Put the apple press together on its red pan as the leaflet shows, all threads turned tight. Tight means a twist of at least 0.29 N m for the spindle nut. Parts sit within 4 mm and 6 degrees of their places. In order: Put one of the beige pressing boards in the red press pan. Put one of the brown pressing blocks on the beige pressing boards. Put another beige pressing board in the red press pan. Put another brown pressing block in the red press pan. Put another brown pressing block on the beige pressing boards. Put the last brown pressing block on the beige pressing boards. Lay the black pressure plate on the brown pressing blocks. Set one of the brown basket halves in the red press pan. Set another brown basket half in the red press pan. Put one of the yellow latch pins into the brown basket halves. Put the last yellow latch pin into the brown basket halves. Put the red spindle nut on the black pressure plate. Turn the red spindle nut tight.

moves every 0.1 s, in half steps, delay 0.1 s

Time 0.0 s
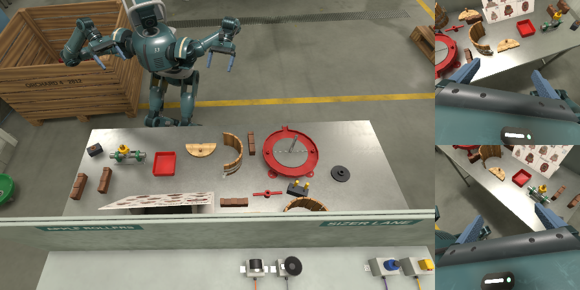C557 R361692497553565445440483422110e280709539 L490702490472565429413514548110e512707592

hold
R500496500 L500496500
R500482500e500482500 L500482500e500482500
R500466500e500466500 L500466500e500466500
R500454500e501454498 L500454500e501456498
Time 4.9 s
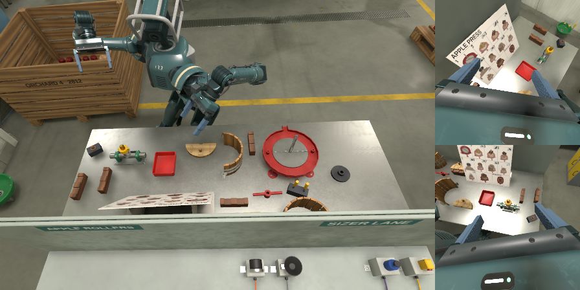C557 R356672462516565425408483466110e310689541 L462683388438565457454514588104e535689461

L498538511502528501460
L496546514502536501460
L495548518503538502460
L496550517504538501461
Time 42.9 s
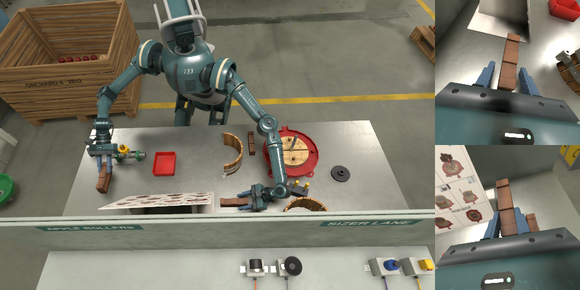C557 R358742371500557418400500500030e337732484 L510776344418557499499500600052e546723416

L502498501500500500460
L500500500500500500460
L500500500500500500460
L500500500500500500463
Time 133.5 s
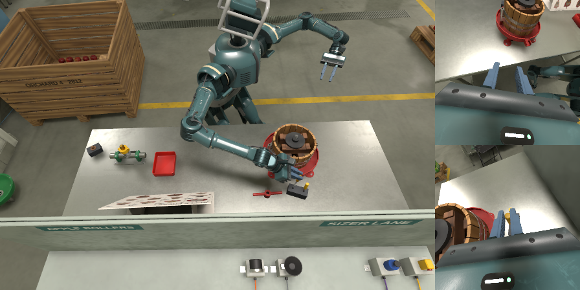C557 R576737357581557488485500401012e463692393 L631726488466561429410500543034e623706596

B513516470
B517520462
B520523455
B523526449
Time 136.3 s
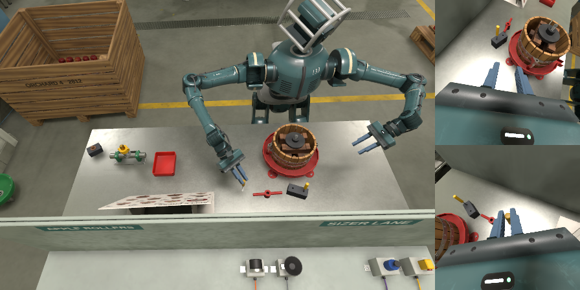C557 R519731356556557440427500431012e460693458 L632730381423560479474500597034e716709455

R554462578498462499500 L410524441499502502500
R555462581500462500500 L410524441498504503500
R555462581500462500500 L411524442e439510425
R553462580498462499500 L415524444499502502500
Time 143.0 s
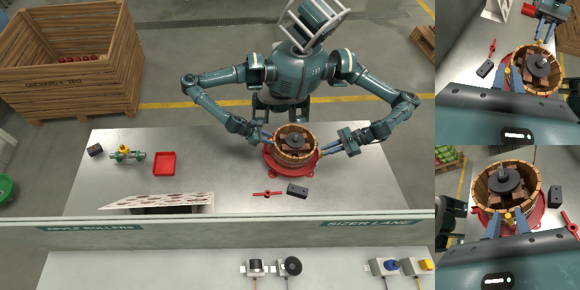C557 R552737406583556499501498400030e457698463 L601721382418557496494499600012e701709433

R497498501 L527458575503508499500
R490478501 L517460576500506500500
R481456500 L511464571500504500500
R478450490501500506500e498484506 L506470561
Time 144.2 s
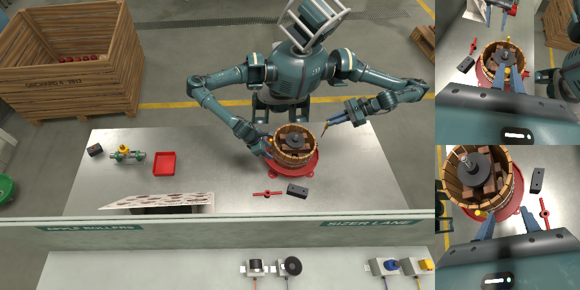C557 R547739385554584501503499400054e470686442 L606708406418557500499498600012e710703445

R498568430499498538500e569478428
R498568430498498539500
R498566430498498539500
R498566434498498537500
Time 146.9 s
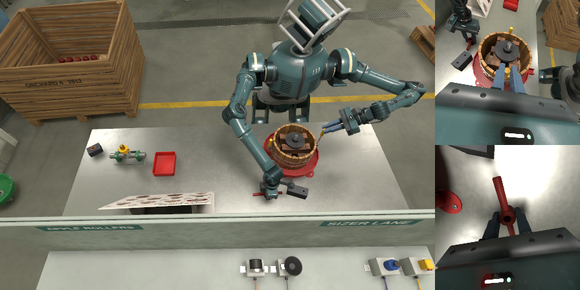C557 R545779355500600500505500400032e508695413 L605722406417556501499497600012e712709447

hold
hold
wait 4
R500484500e501484503 L500518500
R500468500 L500536500
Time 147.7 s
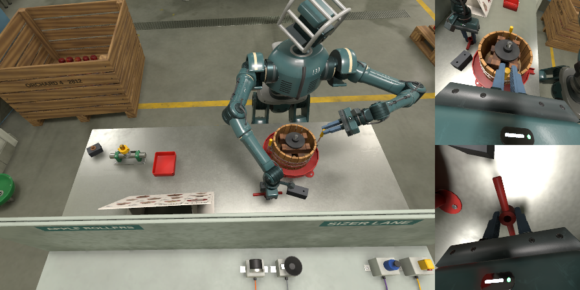C557 R545779355500600500505500400032e508694413 L605723406417556501499497600012e712709448

R503460499 L500542500
R500464500 L500544500
R500478500 L498544499
R500492500 L500540500
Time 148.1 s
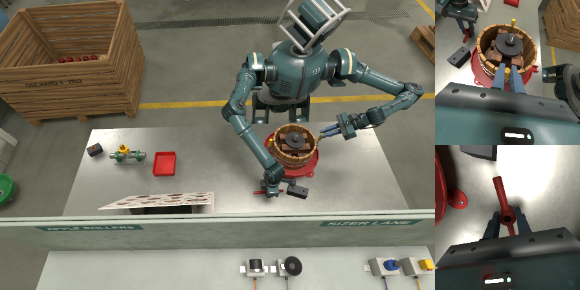C557 R545772355500600500505500400032e507690414 L605732406417556501499497600012e712713449

L500530500
L500518500
L500508500
hold
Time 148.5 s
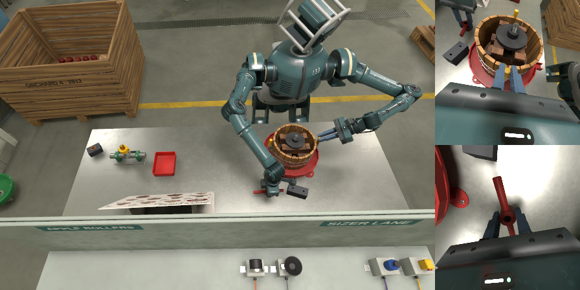C557 R545772355500600500505500400032e507690414 L605738406417556501499497600012e712715449

L500500500
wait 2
R505478510500498500500 L500500500500500500518
R513454520
R521430530499496502500
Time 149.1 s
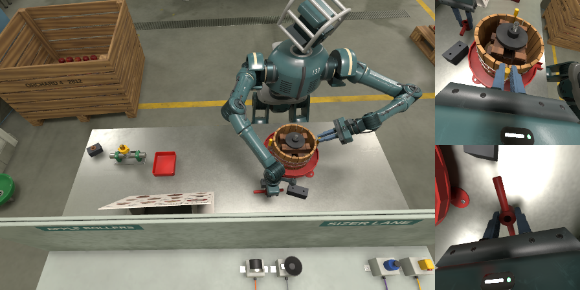C557 R546769356500600500506500400032e506687415 L605738406417556501499497600018e712715449

R525416538500494500500
R528408542500494500500
R527406544500496500500e495442523 L502496501
R528408545502496501500e499444523 L509482501
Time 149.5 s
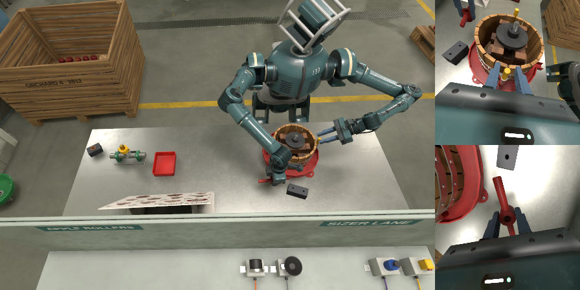C557 R552751365500600499509499400032e503675420 L605738406417556501499497600030e712715449

R529408543502494501500e499450523 L516466501
R529408543501494498500e501454524 L523458501
R528410545501494498500e502454525 L531456501501500498520
R532418550500494500500 L542466498499502497500
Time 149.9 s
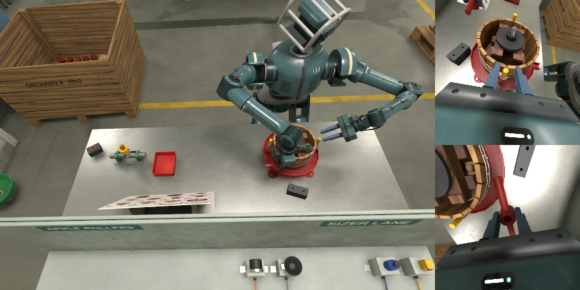C557 R558731374500600500513500401032e503665425 L609731406417556501499497600030e714711452

R538434556500492500500 L551482495498502496500
R543462566500490500500 L558494495497500493500
R549486575500490500500 L563500495498500492500
R550504578500490500500 L554500494497500493500
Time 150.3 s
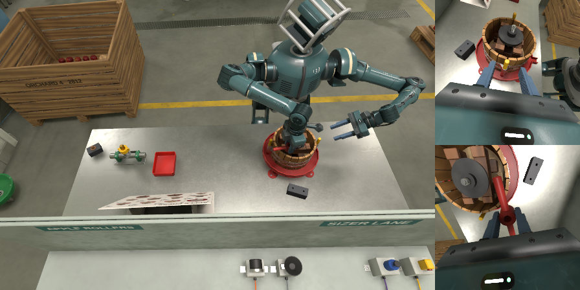C557 R566720387500600499520499402032e504658429 L621727405419559500499499600050e718709459

R549514575500490500500e517482506 L541500496498500496500
R542516563501492498500e518484505 L521502497
R534512551503494499500 L507502500
R521506533
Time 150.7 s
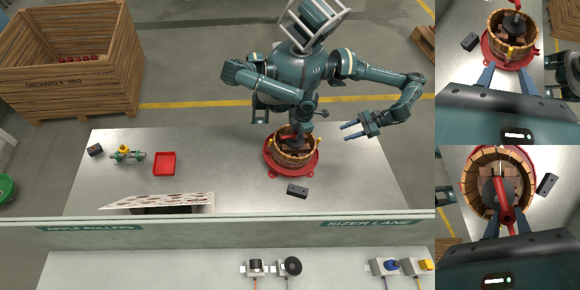C557 R577722402501600499526499403032e508655430 L628727404421561499499500600050e719708462

R513504520500498500500
R505500510
R502498504
R500498500
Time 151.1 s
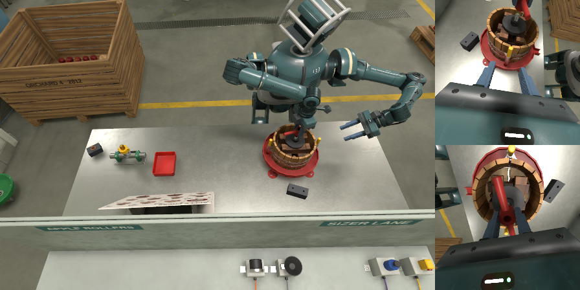C557 R579723406500600500528500404032e509655430 L628728404421561500499500600050e719708462

hold
hold
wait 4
R501510498
R501522498
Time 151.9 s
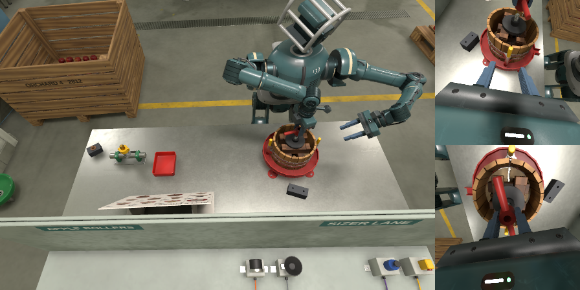C557 R579724406501600500527500404032e509655430 L628728404421561500499500600050e719708462

R501524498
R500518500
R500510500
hold
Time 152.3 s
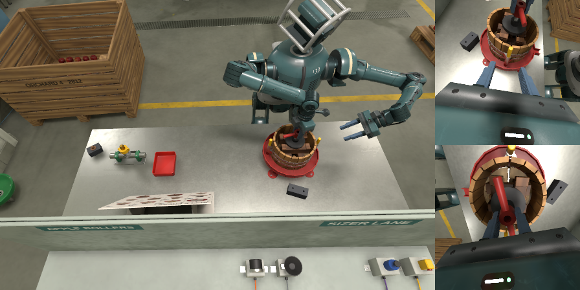C557 R579728406500600500528500404032e509657428 L628728404421561500499500600050e719708462

hold
R500500500500528500500
R500500500500558500500e508482513
R500500500500582500500
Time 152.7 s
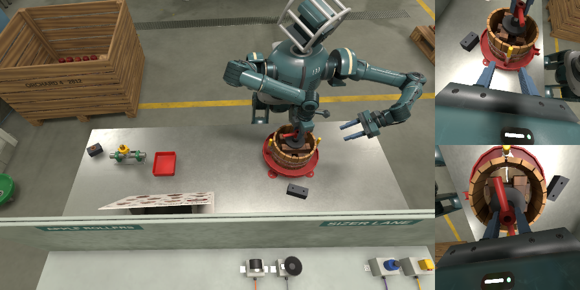C557 R579728406501600500507500400032e510655429 L628728404421561500499500600050e719708462

R500502500500596500500e519468522
R500502500500604500500
R500502500500606500500
R500502500500606500500e527466527
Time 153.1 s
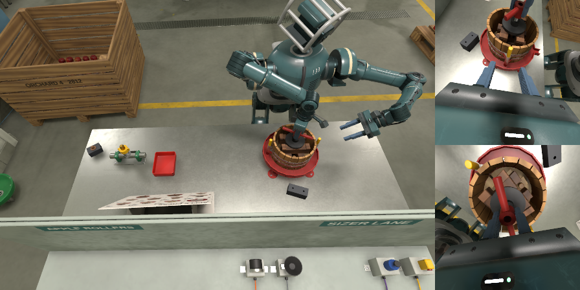C557 R579728406501600499436500423032e514648434 L628728404421561500499500600050e719708462

R500502500500606500500
R500502500500596500500
R500500500500578500500e515490510
R500500500500546500500
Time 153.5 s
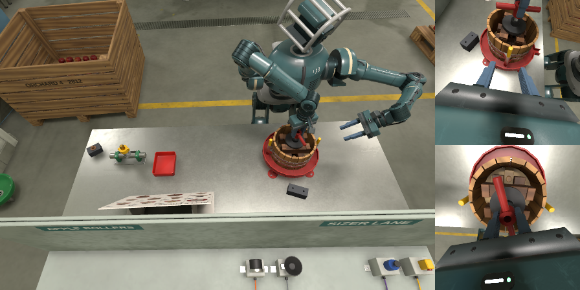C557 R579728406500600499402500483032e519643439 L628728404421561500499500600050e719708462

hold
L500498500
hold
hold
hold
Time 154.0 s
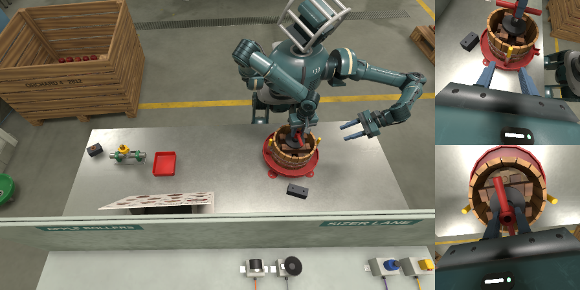C557 R579728406500600499401500490032e519642439 L628727404421561500499500600050e719708462

hold
R500502500500500500512
hold
hold
hold
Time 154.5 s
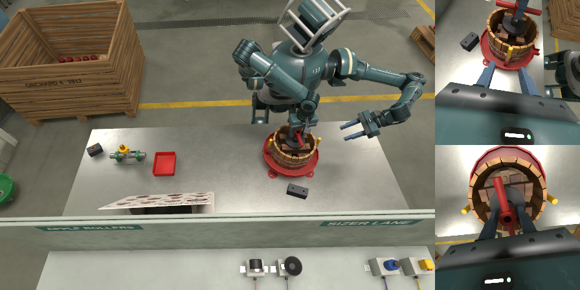C557 R579729406500600499401500490044e519642439 L628727404421561500499500600050e719708462

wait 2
R500478500
R503458499500500500460
R513458494500500500460
R524472489502500501460
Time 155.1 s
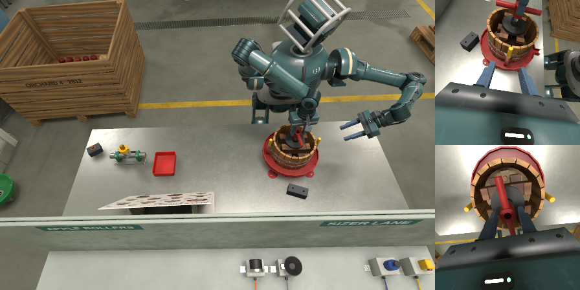C557 R579723406500600499401500490037e519641441 L628727404421561500499500600050e719708462

R537486484502500501467
R546494480
R540508483
R527524489
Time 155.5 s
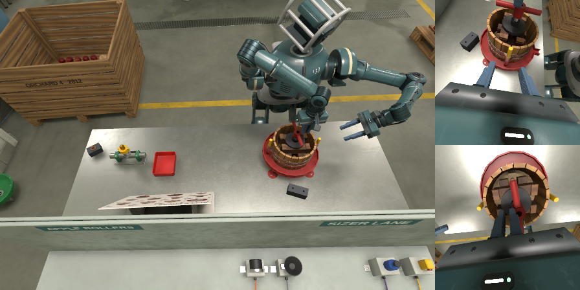C557 R588720402500600500401500490001e527643437 L628727404421561500499500600050e719708462

R513536494
R503538495
R492524487
R484508477
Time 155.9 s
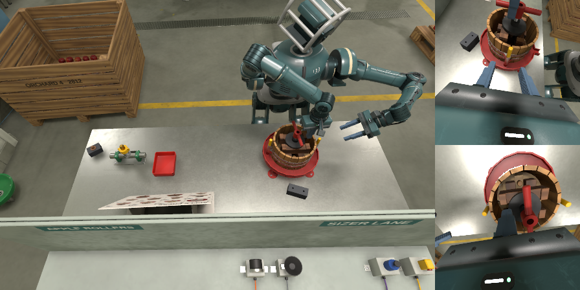C557 R590727401500600500401500490000e529646434 L628727404421561500499500600050e719708462

R469500470
R453500469
R434500483
R424502503e430504512
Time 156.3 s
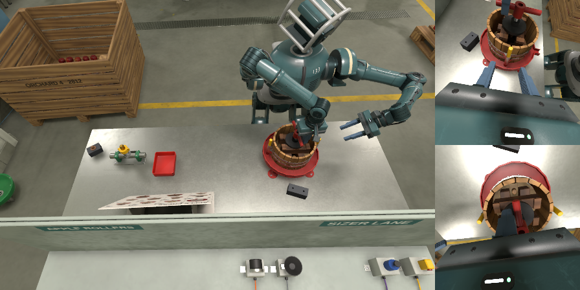C557 R582728395500600500401500490000e521647434 L628727404421561500499500600050e719708462

R428502530500500500500e421504518
R443500554
R469500570
R496500579
